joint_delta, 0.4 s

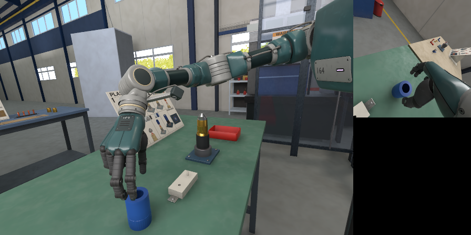R joints 76 -6 -83 52 100 -59 -46, 557 249 969, 0 1 -100, -9 100 1, 69, tips 15 5 124, 24 88 125, 6 89 125, -10 40 66, -21 39 60. Torso joints 762. Base. Camera 395 530 1176, 22 -94 -24, -97 -21 -6

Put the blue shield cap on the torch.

R487497486480510515475499t500500500m500500500l500500500 B500500500
